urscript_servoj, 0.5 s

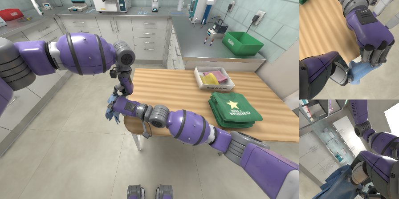R joints 59 26 -69 109 44 -9 -19, 414 168 924, 41 68 -61, 0 67 75, 0, tips 14 39 123, 16 58 124, 7 44 63, -11 43 56. L joints 115 30 -102 91 84 -88 -29, 495 168 924, 0 74 -67, 0 67 74, 0, tips 16 -37 124, 16 -56 124, 7 -45 63, -10 -44 56. Torso joints 435. Base. Head 0 52. Camera 160 0 1311, 62 0 -78, 0 -100 0
servoj([1.0228, 0.4497, -1.1992, 1.9029, 0.7630, -0.1508, -0.3366]) # right
rq_move(255) # right
set_thumb([0.014, 0.039, 0.123]) # right
set_index([0.016, 0.058, 0.124]) # right
set_middle([0.007, 0.044, 0.063]) # right
set_ring([-0.011, 0.043, 0.056]) # right
servoj([2.0137, 0.5284, -1.7781, 1.5916, 1.4713, -1.5308, -0.4982]) # left
rq_move(255) # left
set_thumb([0.016, -0.037, 0.124]) # left
set_index([0.016, -0.056, 0.124]) # left
set_middle([0.007, -0.045, 0.063]) # left
set_ring([-0.010, -0.044, 0.056]) # left
set_torso([0.435])
set_base([0.000, 0.000, 0.0000])
set_head([-0.0016, 0.9019])

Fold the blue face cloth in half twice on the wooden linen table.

servoj([1.0501, 0.4896, -1.2845, 1.8489, 0.7815, -0.0344, -0.3450]) # right
set_thumb([0.016, 0.050, 0.119]) # right
set_index([0.018, 0.045, 0.120]) # right
servoj([1.9791, 0.4853, -1.8149, 1.5573, 1.4471, -1.4788, -0.4780]) # left
set_thumb([0.017, -0.051, 0.119]) # left
set_index([0.018, -0.044, 0.119]) # left
set_middle([0.007, -0.045, 0.064]) # left
